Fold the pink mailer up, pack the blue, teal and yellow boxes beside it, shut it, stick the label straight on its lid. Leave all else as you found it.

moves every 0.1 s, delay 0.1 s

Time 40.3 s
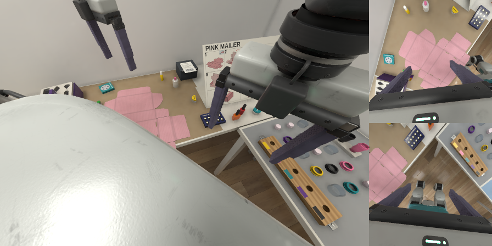C555 R528562282500600500581500441128e593507245 L439561361500600500581500441128e388511309 E536554

B475500500
B488500500
B498500504
B501500512
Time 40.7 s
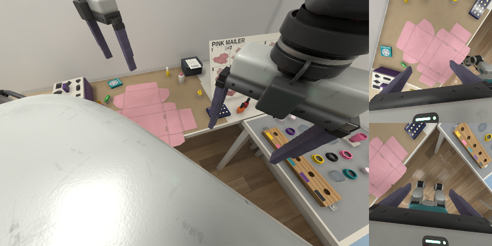C555 R528562282500600500581500441128e593507246 L439561361500600500581500441128e388511309 E536554

B501500522
L498500499 B500500533
R499500500 B499500543
L499500500 B499500552
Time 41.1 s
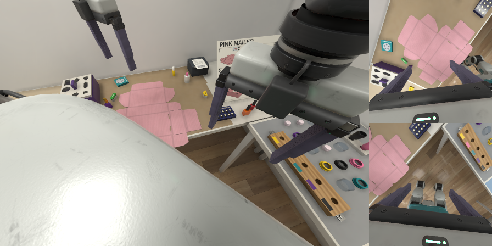C555 R528562282500600500581500441128e593507245 L439561360500600500581500441128e387511309 E536554

B500500559
B500500565
B500500571
R499500500 L499500500 B500500575
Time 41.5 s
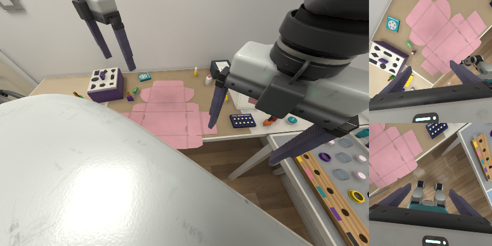C555 R528563282500600500581500441128e592507248 L439561360500600500581500441128e385511305 E536554

B500500577
B500500578
B500500578
B500500576
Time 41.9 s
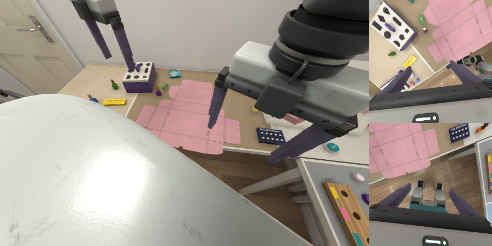C555 R528563282500600500581500441128e593507245 L439561360500600500581500441128e387511308 E536554

B500500572
B500500567
B500500561
B500500554
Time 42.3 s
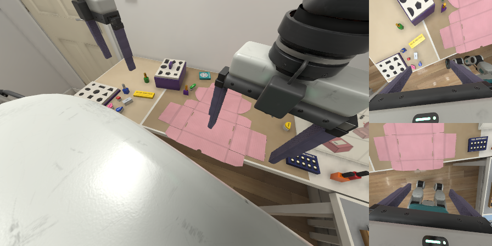C555 R528563282500600500581500441128e593507245 L439561360500600500581500441128e387511308 E536554

B500500545
R501500500 L501500500 B500500535
B500500525
B500500515
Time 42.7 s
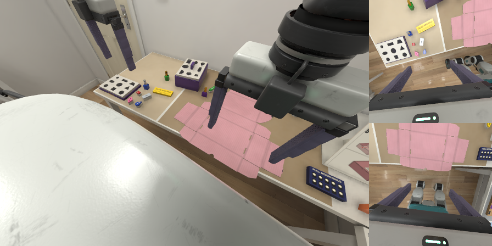C555 R528563282500600500581500441128e593507245 L439561360500600500581500441128e387511308 E536554

R501500499 L501500500
hold
hold
hold
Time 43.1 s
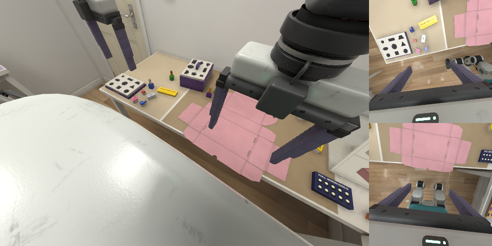C555 R528563282500600500581500441128e593507245 L439561360500600500581500441128e387511309 E536554

L500500500
hold
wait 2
E488498
E462493
